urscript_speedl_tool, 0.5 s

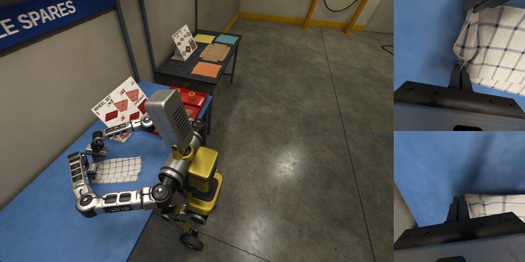R -643 978 637, -39 90 -17, 90 41 11, 2. L -624 989 525, -2 100 2, 99 2 12, 3. Base. Camera 1005, 0 74 68, 100 0 0

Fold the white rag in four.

speedl(in_tool([0.000, 0.000, 0.000, 0.00, 0.00, 0.00]), a=5) # right
rq_move(255) # right
speedl(in_tool([-0.007, -0.015, -0.001, 0.00, 0.00, 0.00]), a=5) # left
rq_move(206) # left
set_base([0.000, 0.000, 0.000])
